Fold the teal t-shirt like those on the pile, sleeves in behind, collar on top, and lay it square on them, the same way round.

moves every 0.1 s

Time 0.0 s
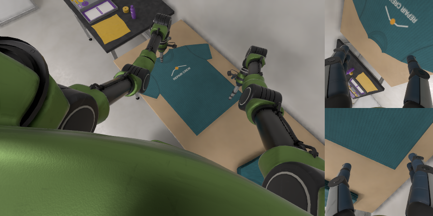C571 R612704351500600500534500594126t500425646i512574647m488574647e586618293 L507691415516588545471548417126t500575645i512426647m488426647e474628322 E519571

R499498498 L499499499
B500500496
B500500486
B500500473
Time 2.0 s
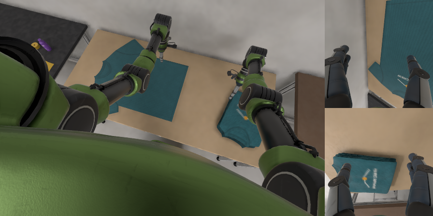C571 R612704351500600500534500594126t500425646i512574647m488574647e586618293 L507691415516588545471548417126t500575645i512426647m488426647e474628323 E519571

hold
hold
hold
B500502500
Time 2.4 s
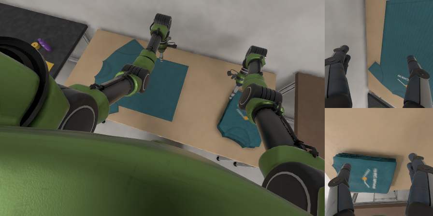C571 R612704351500600500534500594126t500425646i512574647m488574647e586618293 L507691415516588545471548417126t500575645i512426647m488426647e474628323 E519571

B500508500
B500517500
B500527500
B500536501
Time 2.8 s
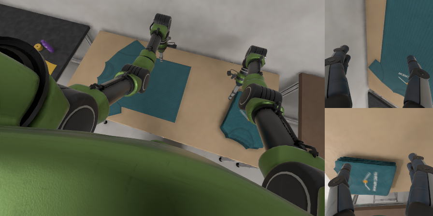C571 R611704352499600500534500594126t500425646i512574647m488574647e585618293 L505691416516588545470548417126t500575645i512426647m488426647e473628323 E519571

B499544501
B499550501
B499556501
B500560502
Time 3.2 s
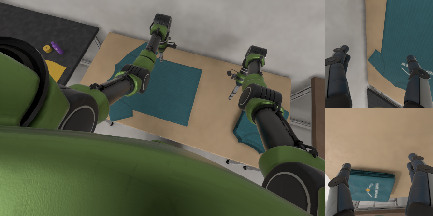C571 R612704351500600500534500594126t500425646i512574647m488574647e589618292 L506691415516588545471548417126t500575645i512426647m488426647e477628322 E519571

B500563501
B499564501
B499564501
B500563502
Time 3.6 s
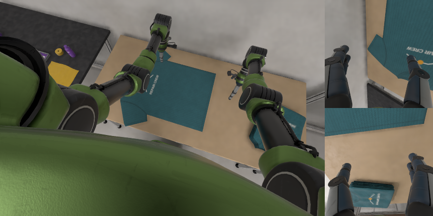C572 R613704351500600500534500594126t500425646i512574647m488574647e589618292 L507691415516588545471548417126t500575645i512426647m488426647e477628321 E519571

B500560502
B499556501
B499550501
B500543501
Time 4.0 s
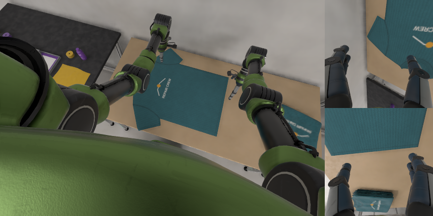C572 R613704351500600500534500594126t500425646i512574647m488574647e589618292 L507691415516588545471548417126t500575645i512426647m488426647e477628321 E519571

B500536501
B500527501
B500517500
B500508500
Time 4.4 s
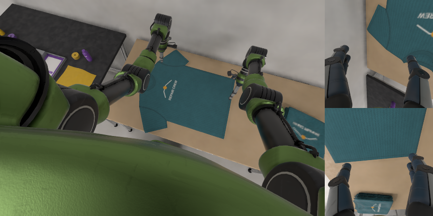C572 R613704351500600500534500594126t500425646i512574647m488574647e588618292 L508691415516588545471548417126t500575645i512426647m488426647e476628322 E519571

hold
hold
hold
hold
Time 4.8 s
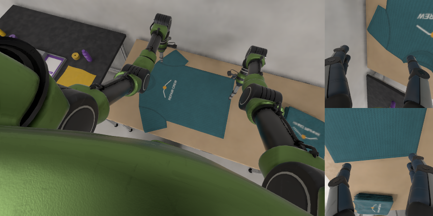C571 R612704351500600500534500594126t500425646i512574647m488574647e585618293 L506691415516588545470548417126t500575645i512426647m488426647e473628323 E519571

hold
E499500
E486497
E461490
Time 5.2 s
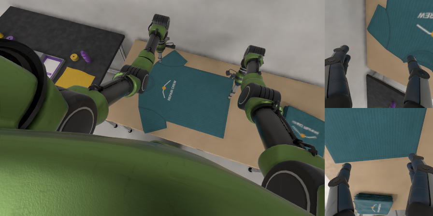C571 R609704354500600500531500595126t500425646i512574647m488574647e584618295 L501691415515588545473548416126t500575645i512426647m488426647e472628321 E517570

E437484
E427482
E442486
hold
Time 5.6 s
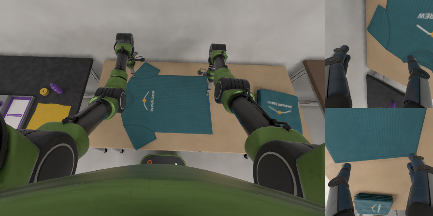C567 R572705378500600500504500600126t500425646i512574647m488574647e564619314 L452692407502588548497548412126t500575645i512426647m488426647e448630309 E502566

hold
hold
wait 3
Rt500501500i500499500m500499500 Lt500499500i500501500m500501500
R501498499501501499500t500509500i500491500m500491500 L498499499501498500500t500491500i500509500m500509500
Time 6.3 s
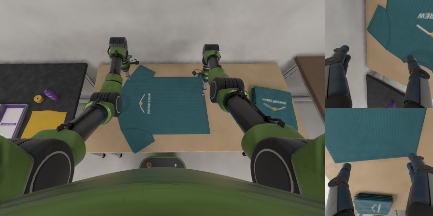C567 R568705380500600500501500600126t500426646i512573647m488573647e562619316 L447692406500588548499548412126t500574646i512427647m488427647e446630307 E500566

R503499500502503498500t500512500i500488500m500488500 L497499500501496500500t500488500i500512500m500512500
R504499502503505497500t500511499i500489499m500489499 L495498501502494501500t500489500i500511500m500511500
R506499503504506496500t500510499i500490499m500490499 L493498502502493501500t500489500i500511500m500511500
R507499505505508494500t500511500i500489500m500489500 L492497503503491501500t500489500i500511500m500511500
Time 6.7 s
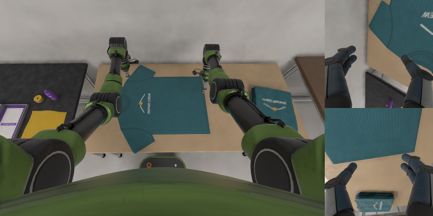C567 R570705381504600503507496600099t500441645i512557646m488557646e562620315 L445692407496587550505550413099t500559646i512443647m488443647e446630307 E500566

R508499506505510493500t500512500i500488500m500488500 L490498503503488501500t500489500i500511500m500511500
R510499508506512493500t500512500i500488500m500488500 L489497504504486501500t500489500i500511500m500511500
R511498509507513492500t500512500i500488500m500488500 L487497504505484501500t500489500i500511500m500511500
R513498509508515492500t500512500i500488500m500488500 L485496504505483501500t500489500i500511500m500511500
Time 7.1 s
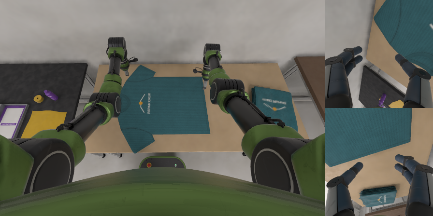C567 R574706385514599509520488597069t500456645i512542647m488542647e562620315 L441691409486584552519554418072t500545646i512456647m488456647e446630307 E500566

R513497510509516491500t500508500i500493500m500493500 L484496504505481501500t500489500i500512500m500512500
R514496509510518491500t500507500i500495500m500495500 L483496503506480500500t500498500i500502500m500502500
R514495509510519491500t500503500i500497500m500497500 L483496502506479500500t500490498i500508499m500508499
R514495508509519492500t500505499i500496499m500496499 L483496501506479500500t500498499i500502499m500502499
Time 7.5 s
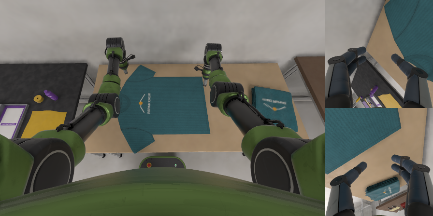C567 R579705389527595515539475589055t500464645i512536647m488536647e563622313 L435690410473581553538559429053t500535645i512465646m488465646e445630306 E500566

R514495508509519492500t500514497i500489498m500489498 L484496501506479500500t500489498i500509499m500509499
R514495507509520493500t500503500i500498500m500498500 L485496500505479499500t500500501i500500501m500500501
R513494506510520493500t500497501 L485496499505479498500t500493500i500505500m500505500
R512494505509520494500 L485496499505479498500t500503501i500498500m500498500
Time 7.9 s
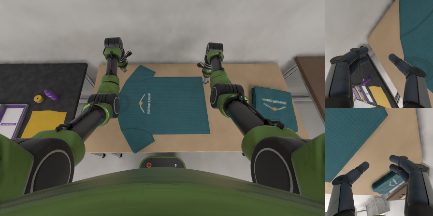C567 R584703392540590517556462574048t500468645i512532646m488532646e563623312 L429689411461578549555562444044t500530645i512469647m488469647e444631306 E500566

R511494504509520494500 L486497498506479498500i500499500m500499500
R511494503509521495500 L487497497506479498500
R510494502509521495500 L488497496505479497500
R509493502509521496500 L488497495505479497500
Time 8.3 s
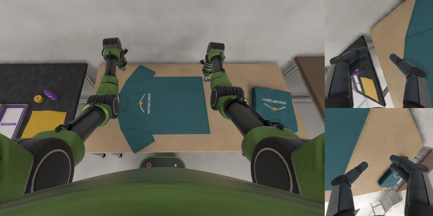C567 R588701394549586515569451553050t500466645i512533646m488533646e564625311 L424688410452577542569563464049t500534646i512468647m488468647e443631306 E500566

R508493501509521496500 L489498495505479497500
R508493501509521497500 L489498495505479496500
R507494500509521498500 L490498495505479496500
R506494499509521499500 L491499494505479495500
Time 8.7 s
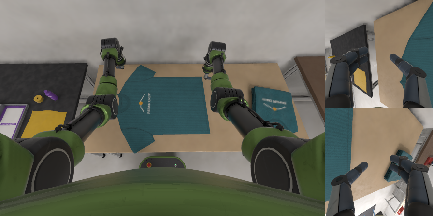C567 R591699395555583510578444529050t500466645i512533646m488533646e564626309 L421688409445577534578561487049t500534646i512468647m488468647e442632305 E500566

R505495499508521499500 L493499493505479495500
R505495499508522499500 L494499493505479495500
R504495499508522500500 L494500493504479495500
R503495498509522501500 L495501494504479494500
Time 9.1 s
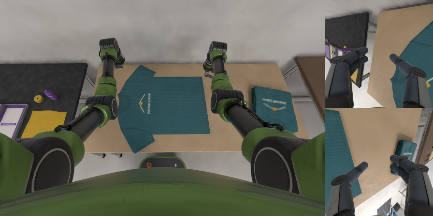C567 R593698395558582503582442502050t500466645i512533646m488533646e564627308 L418688406443579523582556511049t500534646i512468647m488468647e442632305 E500566

R502495498509521502500 L496501494505479493500
R501495498508521502500 L497500494505480493500
R499496498508522503500 L498500493505480493500
R498496498508522503500 L498500493504480493500
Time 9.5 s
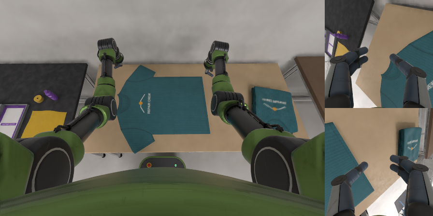C567 R593697394555583496580446474050t500466645i512533646m488533646e565629306 L417689404445583514581548534049t500534646i512468647m488468647e441632304 E500566

R498496499508522504500 L499501494504480492500
R497496500508521504500 L500501495504480492500
R496496500508521505500 L502501496505480492500
R495497500508521505500 L503501496505480492500
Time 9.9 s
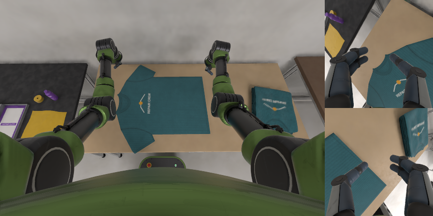C567 R592696394549587490573453450050t500466645i512533646m488533646e565630305 L418690403451587505574538556049t500534646i512468647m488468647e440633304 E500566

R494496500508521506500 L503501496505480491500
R493497501508521507500 L504500497504480490500
R493496502509521507500 L504500497504480490500
R492496503509520508500 L505500498504481490500
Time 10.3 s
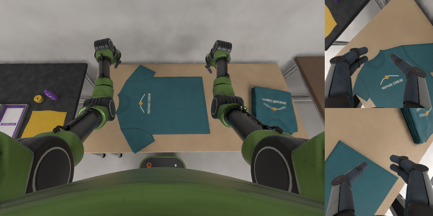C567 R589695395539591488560465428050t500466645i512533646m488533646e565631304 L419690402461592499562527574049t500534646i512468647m488468647e439633303 E500566

R491496503508520508500 L506501499505481490500
R491495504508520509500 L506500500505481489500
R490495504508520510500 L507499500505481489500
R490494505508519510500 L507499501504482489500
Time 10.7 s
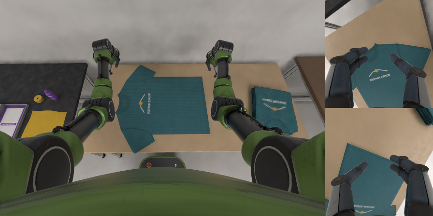C567 R585694397526596489544478413050t500466645i512533646m488533646e565633302 L422691402474597496546515588049t500534646i512468647m488468647e439633303 E500566

R490494506508519510500 L508499502504482489500
R491493507508518510500 L507498502504483489500
R491493507507516510500 L507498503504485489500
R491494506506514509500 L506497502504487490500
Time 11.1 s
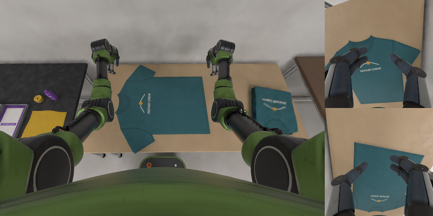C567 R582692400512599494526491404050t500466645i512533646m488533646e566634301 L425690404488599497529506596049t500534646i512468647m488468647e438634302 E500566

R492494505506512508500 L506497502503488491500
R493494504505510507500 L505497502503490493500
R494495504504508507500 L504498502502491494500
R495495503503507505500 L503498501502493495500
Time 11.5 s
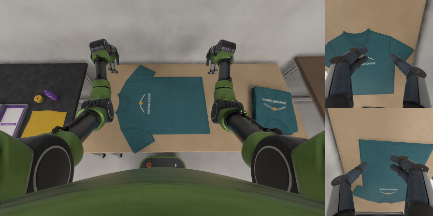C567 R579690402503600498515498401050t500466645i512533646m488533646e566634300 L427690405497600499517501599049t500534646i512468647m488468647e437634302 E500566

R497496502503505504500 L503499501502495496500
R498497501502503502500 L502499500501497498500
L501499499
hold
hold
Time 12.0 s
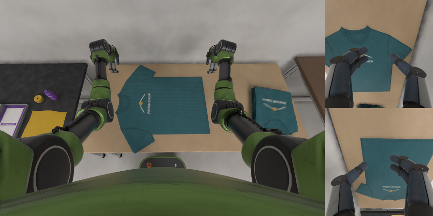C567 R578689403500600500511500401050t500466645i512533646m488533646e566635299 L427690405500600500513500599049t500534646i512468647m488468647e437634302 E500566

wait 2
R500499497 L500499498
L500498497
R500499497
hold
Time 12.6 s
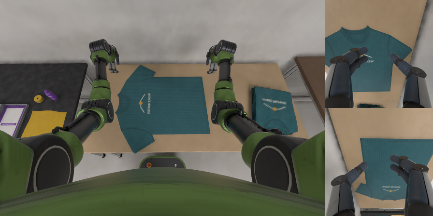C567 R579689403500600500511500401050t500466645i512533646m488533646e566635299 L427689405500600500514500599049t500534646i512468647m488468647e437634301 E500566

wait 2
R500500499 L500500499
R500504499e500503503 L500504499e500503503
R500510499e500510503 L500511499e500510502
R500518498e500518503 L500518498e500518502
